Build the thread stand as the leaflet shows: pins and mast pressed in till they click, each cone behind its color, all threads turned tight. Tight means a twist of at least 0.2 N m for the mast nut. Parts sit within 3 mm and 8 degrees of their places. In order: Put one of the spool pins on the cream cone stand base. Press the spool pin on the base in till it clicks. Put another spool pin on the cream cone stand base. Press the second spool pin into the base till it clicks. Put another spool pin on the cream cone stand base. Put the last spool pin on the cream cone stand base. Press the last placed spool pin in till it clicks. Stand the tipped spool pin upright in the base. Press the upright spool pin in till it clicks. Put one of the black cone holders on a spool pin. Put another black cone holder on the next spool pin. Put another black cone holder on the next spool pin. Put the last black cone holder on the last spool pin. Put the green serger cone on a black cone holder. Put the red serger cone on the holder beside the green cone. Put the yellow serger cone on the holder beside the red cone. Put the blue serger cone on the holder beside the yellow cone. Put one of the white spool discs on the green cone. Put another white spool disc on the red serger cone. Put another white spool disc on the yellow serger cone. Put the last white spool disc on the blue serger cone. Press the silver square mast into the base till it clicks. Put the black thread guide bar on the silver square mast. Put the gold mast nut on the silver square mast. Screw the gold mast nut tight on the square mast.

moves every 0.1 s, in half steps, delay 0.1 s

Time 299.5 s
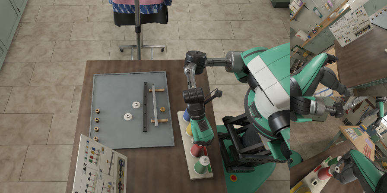C557 R556731349499600501541501409010t515528624i515562625m507545563r490543556l478542551e558720442 L581697257499600500598501518096t515512623i521394624m504394625r487393622l472396602e645721268

R500514500
R501520502
R502522504
R503522501
R502518499
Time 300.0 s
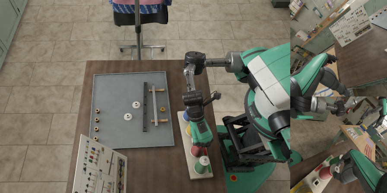C557 R556736349499600500541501409010t515528624i515562625m507545563r490543556l478542551e558723444 L581697257499600500598501518096t515512623i521394624m504394625r487393622l472396602e645721268

R500510500
hold
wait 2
Rt501505498i501495498m500500502r500499502l500499501
Rt500500499i500502499m500499505r500497504l501498505
Rt500496500i500506500m500497508r500497510l501498507
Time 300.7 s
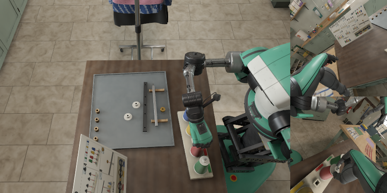C557 R556737349499600500541501409010t515528624i515563625m507545563r490543556l478542551e558724444 L581697257499600500598501518096t515512623i521394624m504394625r487393622l472396602e645721268

Ri500507501m499499508l501498506
Rt500495501m499500506l500499504
R502498499i500502500l500500502
Rm500501502
R500492500
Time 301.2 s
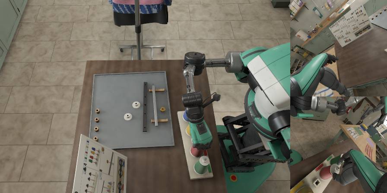C557 R556737349499600500541501409017t515524624i515570626m506543573r490540566l479539559e558724444 L581697257499600500598501518096t515512623i521394624m504394625r487393622l472396602e645721268

R501474502t500501500m500500501
R501448502e505466491
R494422505501502502500e508450489
R482412513501508502500
R454446528500520500500
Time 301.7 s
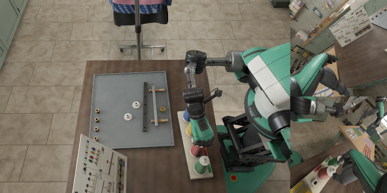C557 R556728349499600500540501408017t515524625i516570625m506543574r490540566l479539559e558718442 L581697257499600500598501517096t515512623i521394624m504394625r487393622l472396602e646721268

R426490544499530498500
R410528553499534498500
R409542556500536500500
R411546555500536500500e498520558
R412546552500536500500
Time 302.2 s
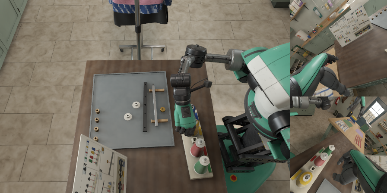C557 R538726360500600500517501401017t515524625i516570625m506543574r490540566l479539559e558718451 L580697257499600500598501517096t515512623i521394624m504394625r487393622l472396602e645721268

R412544552500536500500
R412546552500536500500
R412546552500536500500
R412546552501534502500
R412546552501534502500
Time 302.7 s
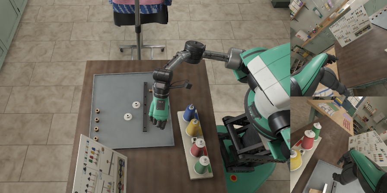C557 R515738374500600500484501401017t515524625i516570625m506543574r490540566l479539559e558723461 L581697257499600500598501517096t515512623i521394624m504394625r487393622l472396602e645721268

R412546552498536501500e501510517
R412546552498536501500e502508514
R412546552500536500500
R415546551500534500500
R419542549500532500500
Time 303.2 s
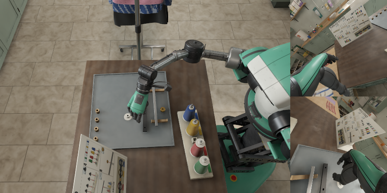C557 R492750387501600500455501411017t515524625i516570625m506543574r490540566l479539559e559726465 L581697257499600500598501518096t515512623i521394624m504394625r487393622l472396602e645721268

R435532539501528502500
R453522527501520502500
R477512513499510503500
hold
R500498500
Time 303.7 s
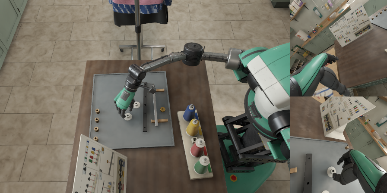C557 R478758396501600500437501422017t515524625i516570625m506543574r490540566l479539559e558728462 L581697257499600500598501518096t515512623i521394624m504394625r487393622l472396602e645721268

hold
hold
R498520501
R496540502
R499544503
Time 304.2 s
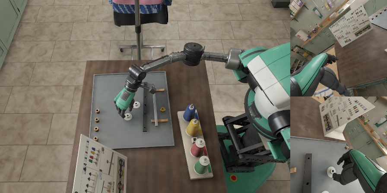C557 R478758396500600500437500422017t515524625i516570625m506543574r490540566l479539559e558729463 L581697257499600500598501518096t515512623i521394624m504394625r487393622l472396602e645721268

R500532500
R500518500
hold
hold
hold
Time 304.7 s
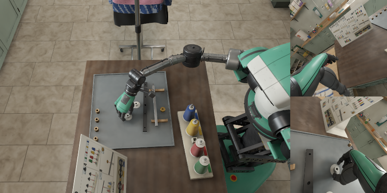C557 R477766397500600500437500422017t515524625i516570625m506543574r490540566l479539559e559733464 L581697257499600500598501518096t515512623i521394624m504394625r487393622l472396602e645721268

Rt500506500i500496500
hold
Rt500506500i500495500
Rt500505500i500495500
Rt500505500i500495500
Rt500503499i500497499
Rt501507497i501493497m500500498r500500498l500500498
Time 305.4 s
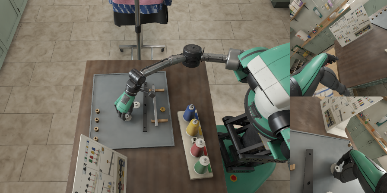C557 R477766396500600500437500422009t515530625i515566626m506543574r490540566l479539559e559732463 L581697257499600500598501518096t515512623i521394624m504394625r487393622l472396602e645721268

Rt501509497i501491497m500500497r500500497l501500497
R501486502t501511497i501490498m500500497
R503464501m500500497r500500497l501501498
R515442495m500500497r500500497l500500498e500470504
R539432488m500500497l500500498e505468520
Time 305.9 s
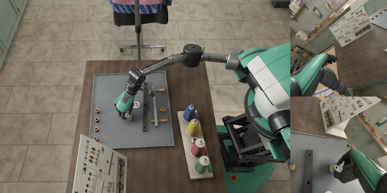C557 R477763397500600500437500422008t515531624i515565626m506543571r490540563l479540556e558731463 L581697257499600500598501518096t515512623i521394624m504394625r487393622l472396602e645721268

R565434483500498500500m500500497r500500497l500500498e511476537
R586446477e511484543
R598456474501496497500m500500497r500501497l500501498e513488542
R600458473
R600458473499496498500m500500497l500501498
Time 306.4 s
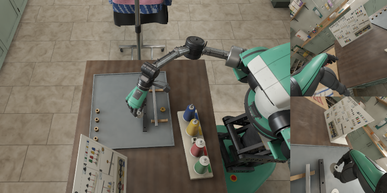C557 R494749392499600500438500421008t515531624i515565626m506544567r491540559l479540553e561725472 L581697257499600500598501518096t515512623i521394624m504394625r487393622l472396602e645721268

R602458472m500501498r499501499
R603458474500496500500
R602458472e507476510
R600460473m500501499r500501499l500501499e505470502
R600460473501496497500
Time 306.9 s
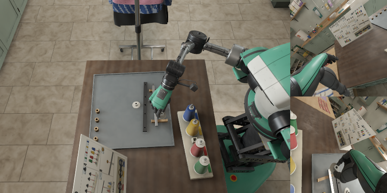C557 R517739386499600500440499420008t515531624i515565626m506544564r490541557l478541551e563722478 L581697257499600500598501517096t515512623i521394624m504394625r487393622l472396602e645721268

R600460473
R596462473
R582466477500498500500
R562474482
R541482489499498498500
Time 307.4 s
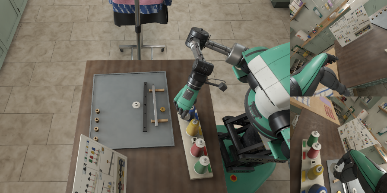C557 R543728378499600500442499419008t515531624i515565626m506545563r490542556l478542551e564715476 L581697257499600500598501518096t515512623i521394624m504394625r487393622l472396602e646721268

hold
R504498500
hold
hold
R508506498
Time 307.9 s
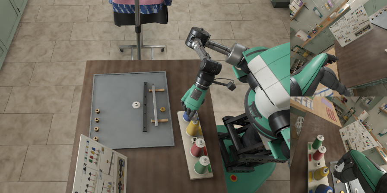C557 R549726377500600499442499418008t515531624i515565626m506545563r490542556l478542551e563714474 L581697257499600500598501518096t515512623i521394624m504394625r487393622l472396602e646721268

R518512496
R521514497497500499500e503498507
R519512498e503498507
R511510499
R504510498
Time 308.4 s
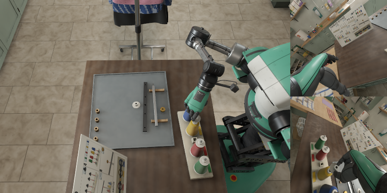C557 R553729376500600498442498418008t515531624i515565626m506545563r490542556l478542551e564714476 L581697257499600500598501517096t515512623i521394624m504394625r487393622l472396602e646721268

R500510500
R500510500
R500512500
R500516500
R503520501
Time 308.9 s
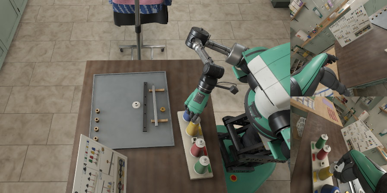C557 R553732376500600498442498418008t515531624i515565626m506545563r490542556l478542551e564715476 L581697257499600500598501518096t515512623i521394624m504394625r487393622l472396602e646721268

R503522501
R501522502
R500518500
R500510500
hold
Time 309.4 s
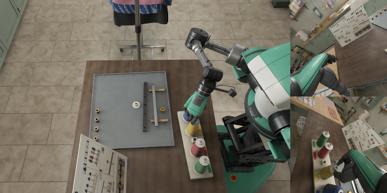C557 R553737376500600498442498418008t515531624i515565626m506545563r490542556l478542551e564718477 L581697257499600500598501518096t515512623i521394624m504394625r487393622l472396602e646721268

hold
Rt501509498i501491498m500499501r500501500l500499501
R500500500t500502499i500496498m500499505r500499504l501498502
Rt500495500i500502499m500499508r500498508l500499505
R500494500t500493500i500504500m500499509r500499506l500498505
R502474499t500492500i500505500r500500503
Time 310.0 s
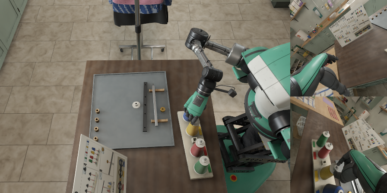C557 R553737376500600498442498418009t515531624i515565625m506544567r490541560l478540553e564718477 L581697257499600500598501518096t515512623i521394624m504394625r487393622l472396602e646721268

R500450500t500496500r500500502l500500502
R495424504i500501500m500500502r500500502l501500502
R483414510500498500500r500500502
R457446527500494500500r500500502l501500502e505488506
R429494542500490500500e508512527
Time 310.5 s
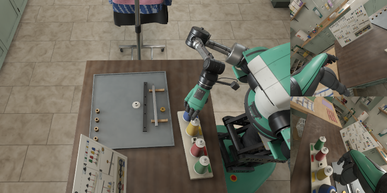C557 R551723376500600498443498418017t515524624i515570625m506543574r490541565l479539558e564712474 L581697257499600500598501518096t515512623i521394624m504394625r487393622l472396602e646721268

R414532551500490500500l500500501
R414548551500490500500
R417554550500490500500
R416552548501490502500
R416552548501490502500
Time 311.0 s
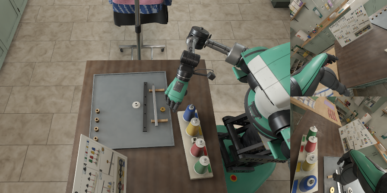C557 R532729388501600498450499413017t515524624i515570626m506543574r490541566l479539559e566720482 L581697257499600500598501518096t515512623i521394624m504394625r487393622l472396602e646721268

R416552548501490502500
R416554548501490502500
R416552548501490502500
R417552550501490502500e495516494
R417552550501490502500e492510488
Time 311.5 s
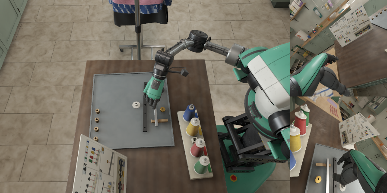C557 R512742400500600499458499409017t515524624i515570626m506543574r490541566l479539559e566728484 L581697257499600500598501518096t515512623i521394624m504394625r487393622l472396602e646721268

R418552547501492502500
R423548543501492502500
R439538535501494502500
R457528527501494502500
R478514515
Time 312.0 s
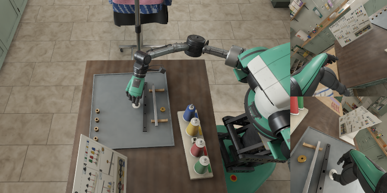C557 R490756412501600500466500406017t515524624i515570626m506543574r490541566l479539559e563731479 L581697257499600500598501518096t515512623i521394624m504394625r487393622l472396602e646721268

hold
hold
hold
R501518497
R501538497
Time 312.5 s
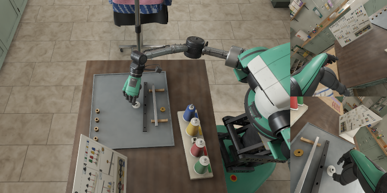C557 R488758414500600500468500405017t515524624i515570626m506543574r490541566l479539559e563732477 L581697257499600500598501518096t515512623i521394624m504394625r487393622l472396602e646721268

R501544497
R500532500
R500518500
hold
hold
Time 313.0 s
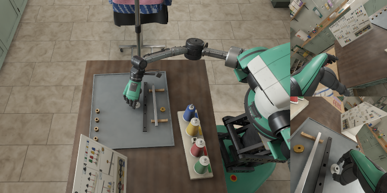C557 R488766414500600500468500405017t515524624i515570626m506543574r490541566l479539559e563736478 L581697257499600500598501518096t515512623i521394624m504394625r487393622l472396602e646721268

hold
Rt500505500i500495500
hold
Ri500494500
Rt500504500i500494500
Rt500504500i500494500
